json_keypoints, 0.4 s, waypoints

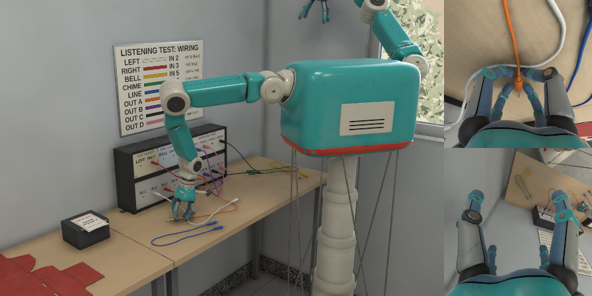R 480 -90 1488, 14 10 -98, -17 98 7, 126, tips 0 -73 123, 72 0 123, 0 72 123, -72 0 123. L 146 571 774, 1 19 -98, -72 -68 -14, 29, tips 0 20 122, 20 0 122, 0 -23 123, -22 0 123. Base. Camera -1316 776 1485, 93 -23 -29, -24 -97 -1
{"right": {"points": [462.4, -102.2, 1605.8, 491.8, -162.2, 1482.2, 467.6, -18.5, 1493.0], "thumb": [0.0, -72.6, 123.2], "index": [72.4, 0.0, 123.3], "middle": [0.0, 72.4, 123.3], "ring": [-72.4, 0.0, 123.3]}, "left": {"points": [144.9, 548.3, 891.8, 128.2, 554.4, 770.6, 163.4, 588.0, 777.4], "thumb": [0.0, 19.6, 121.7], "index": [20.2, 0.0, 122.1], "middle": [0.0, -22.9, 123.4], "ring": [-22.4, 0.0, 123.0]}, "base": [0.0, 0.0, 0.000]}

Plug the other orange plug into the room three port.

{"right": {"points": [462.8, -101.6, 1606.0, 491.5, -161.8, 1482.3, 467.4, -18.2, 1493.1], "middle": [0.0, 72.3, 123.3]}, "left": {"points": [144.6, 547.4, 888.1, 129.8, 554.9, 767.2, 161.6, 585.2, 773.3], "thumb": [0.0, 18.7, 123.8], "index": [18.2, 0.0, 123.1], "middle": [0.0, -18.0, 123.4], "ring": [-17.4, 0.0, 123.0]}, "base": [-1.1, 0.0, 0.001]}
